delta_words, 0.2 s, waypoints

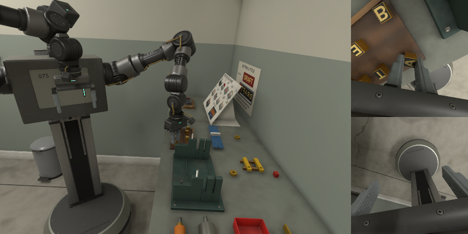R -366 264 655, 0 100 0, -85 0 -53, 110. L 18 476 784, 0 100 0, -73 0 -68, 20. Base. Camera 517, 2 41 91, 100 -4 0

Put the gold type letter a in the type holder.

R left 1 L right 1 up 38 away 9 tipaway 0 close 20 B500500500
